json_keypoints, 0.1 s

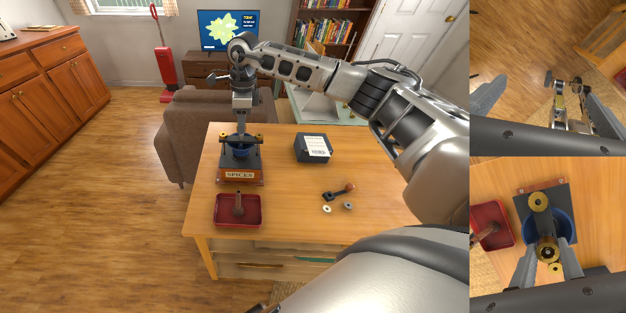R 508 -258 218, 0 0 -100, 87 -49 0, 29. L 417 288 426, 0 0 -100, 0 -100 0, 110. Base. Head -27 46. Camera 112 -36 547, 62 -31 -72, -45 -89 0
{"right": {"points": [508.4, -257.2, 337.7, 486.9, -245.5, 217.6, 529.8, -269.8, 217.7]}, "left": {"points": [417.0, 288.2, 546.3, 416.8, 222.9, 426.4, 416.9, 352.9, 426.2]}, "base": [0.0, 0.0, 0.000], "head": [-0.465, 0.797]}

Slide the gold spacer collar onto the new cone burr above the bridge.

{"right": {"points": [508.3, -257.3, 332.6, 489.4, -247.0, 212.6, 527.3, -268.4, 212.7]}, "left": {"points": [416.9, 288.2, 546.4, 416.7, 222.9, 426.5, 416.8, 352.9, 426.2]}, "base": [-0.2, 0.0, 0.000]}
